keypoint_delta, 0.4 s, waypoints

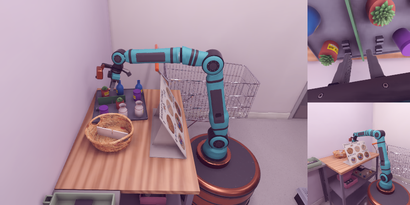R -258 711 1160, -30 95 -7, 24 0 -97, 31. Base. Camera 1692, 2 58 82, 100 -3 0

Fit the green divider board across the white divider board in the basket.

R479567495500500496498500504 B500500500
